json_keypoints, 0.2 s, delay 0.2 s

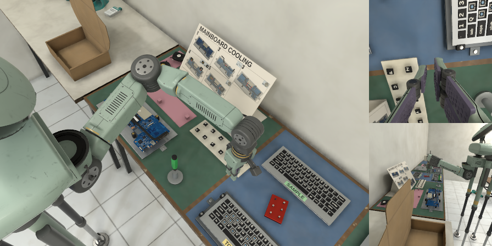R 639 -270 87, -1 1 -100, -99 12 1, 12. Base. Camera 227 -493 974, 38 45 -81, 76 -65 0
{"arm": {"points": [639.3, -270.6, 207.2, 654.4, -271.8, 87.1, 622.6, -268.1, 87.3]}, "base": [0.0, 0.0, 0.000]}

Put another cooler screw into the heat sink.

{"arm": {"points": [669.9, -382.6, 197.2, 685.7, -383.8, 77.2, 653.8, -381.1, 77.3]}}
